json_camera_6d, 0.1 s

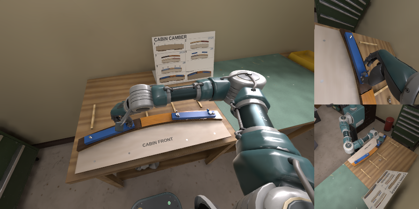R -149 84 544, 1 64 77, -91 -32 27, 39, tips 11 18 124, 23 72 126, 6 72 125, -10 41 66, -22 39 59. Base. Head -13 50. Camera 559, 0 -64 -77
{"arm": {"position": [-0.149, 0.084, 0.544], "rotation": [-0.417, 0.699, -0.580, -0.909, -0.317, 0.271], "gripper": 0.039, "thumb": [0.011, 0.018, 0.124], "index": [0.023, 0.072, 0.126], "middle": [0.006, 0.072, 0.125], "ring": [-0.010, 0.041, 0.066], "little": [-0.022, 0.039, 0.059]}, "base": [0.000, 0.000, 0.000], "head": [-0.228, 0.868]}

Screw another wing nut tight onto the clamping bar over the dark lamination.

{"arm": {"position": [-0.143, 0.078, 0.545], "rotation": [-0.424, 0.692, -0.584, -0.905, -0.322, 0.277], "gripper": 0.021, "thumb": [0.029, 0.027, 0.123], "index": [0.023, 0.072, 0.126], "middle": [0.006, 0.072, 0.125], "ring": [-0.010, 0.040, 0.066], "little": [-0.022, 0.039, 0.059]}, "base": [0.000, 0.000, 0.000], "head": [-0.228, 0.868]}
